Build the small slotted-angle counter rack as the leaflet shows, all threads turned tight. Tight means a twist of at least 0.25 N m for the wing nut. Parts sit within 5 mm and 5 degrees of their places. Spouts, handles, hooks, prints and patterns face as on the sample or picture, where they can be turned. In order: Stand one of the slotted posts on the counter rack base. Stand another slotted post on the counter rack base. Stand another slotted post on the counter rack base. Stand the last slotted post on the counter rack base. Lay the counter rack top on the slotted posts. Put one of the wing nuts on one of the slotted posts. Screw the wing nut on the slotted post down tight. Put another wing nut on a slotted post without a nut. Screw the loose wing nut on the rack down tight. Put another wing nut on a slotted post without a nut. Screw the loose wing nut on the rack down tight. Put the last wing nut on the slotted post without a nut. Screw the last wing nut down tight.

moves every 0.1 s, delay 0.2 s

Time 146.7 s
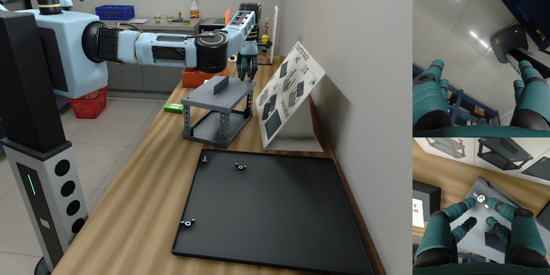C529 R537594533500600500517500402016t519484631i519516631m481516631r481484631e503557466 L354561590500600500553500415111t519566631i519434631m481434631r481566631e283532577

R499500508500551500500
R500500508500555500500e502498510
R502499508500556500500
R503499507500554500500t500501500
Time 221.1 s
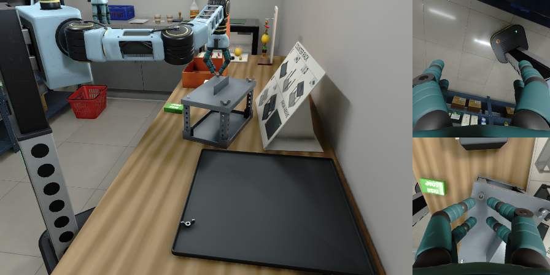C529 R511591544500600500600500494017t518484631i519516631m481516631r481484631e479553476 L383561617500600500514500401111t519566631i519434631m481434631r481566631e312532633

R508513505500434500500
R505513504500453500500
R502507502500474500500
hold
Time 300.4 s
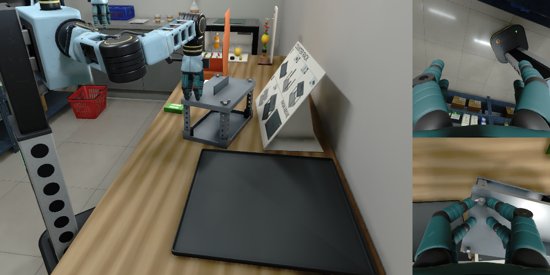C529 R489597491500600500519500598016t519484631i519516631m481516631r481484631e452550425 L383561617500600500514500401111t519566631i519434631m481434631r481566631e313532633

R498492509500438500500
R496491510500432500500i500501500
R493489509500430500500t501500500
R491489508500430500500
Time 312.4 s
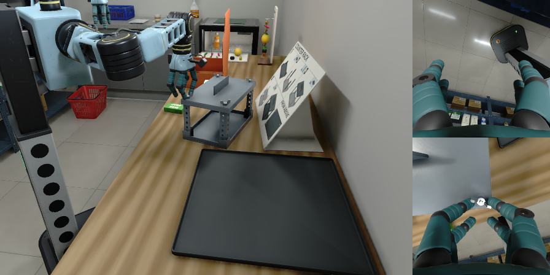C529 R480597494500600499450499413025t518480632i519520631m481521631r481480632e452549424 L383561617500600500514500401111t519566631i519434631m481434631r481566631e313532633

R498474493500459500500t499497500i500506500
R498467495t499503501i500499501
R503461490500485500500t499504501
R511457478500486500500e498501498
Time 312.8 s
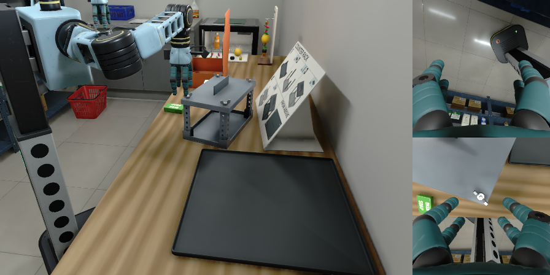C529 R480590492500600499496499400066t519459631i519541631m481537631r481463631e450547423 L383561616500600500514500401111t519566631i519434631m481434631r481566631e313532633

R519457465500482501500
R525459455500478501500
R527463450500477500500
R529465448499477500500e489488495
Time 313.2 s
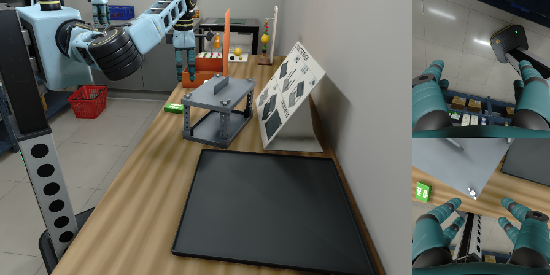C529 R484576485500600500515500401061t519461631i519538631m481538631r481462631e449547423 L383561617500600500514500401111t519566631i519434631m481434631r481566631e313532633

R527468451499478499500e489483496
R523473457499481500500e490478498
R517480469499486499500e492482499
R509489482
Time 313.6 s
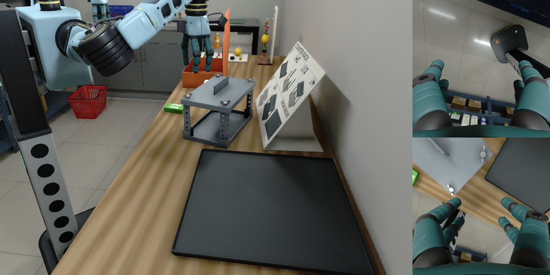C529 R493565470500600501538501408061t519461631i519538631m481538631r481462631e445544421 L383561616500600500514500401111t519566631i519434631m481434631r481566631e313532633

hold
hold
R499499499
hold
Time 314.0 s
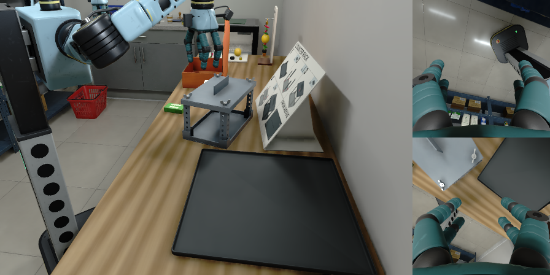C529 R497560462500600500549500413061t519461631i519538631m481538631r481462631e443539420 L383561616500600500514500401111t519566631i519434631m481434631r481566631e313532633

hold
hold
hold
hold
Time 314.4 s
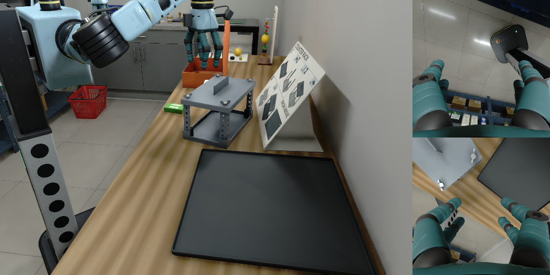C529 R498560462500600500549500413061t519461631i519538631m481538631r481462631e443539420 L383561616500600500514500401111t519566631i519434631m481434631r481566631e313532633

hold
hold
hold
hold
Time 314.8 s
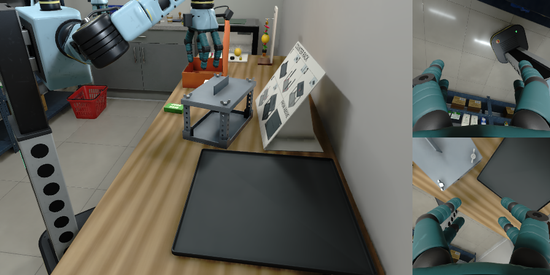C529 R498560462500600500549500413061t519461631i519538631m481538631r481462631e443539420 L383561616500600500514500401111t519566631i519434631m481434631r481566631e313532633

done
